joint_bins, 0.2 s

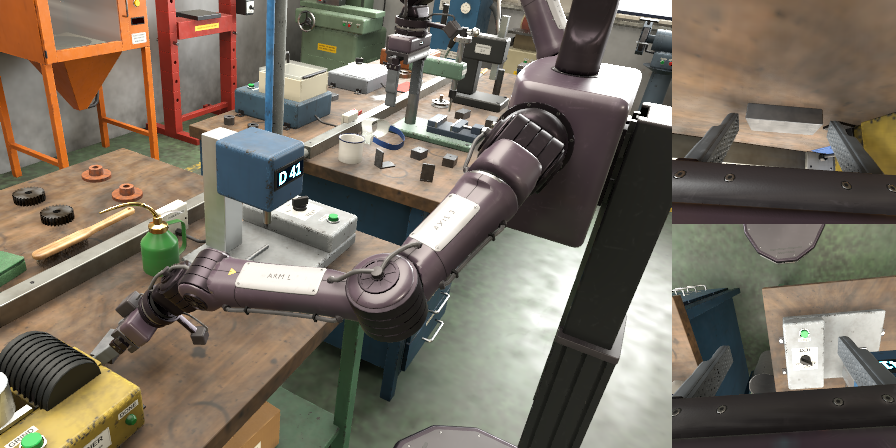R joints 145 18 -102 104 -84 52 173, 375 -27 398, 0 0 -100, 0 100 0, 110. L joints 23 61 -31 71 -27 -25 81, 622 558 20, 66 25 -71, -36 93 0, 92. Torso joints 801. Camera -51 1028 704, 41 -77 -49, -86 -50 8

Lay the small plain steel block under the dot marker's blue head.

128 128 128 128 128 128 128 255 128 127 128 127 128 128 127 213 128
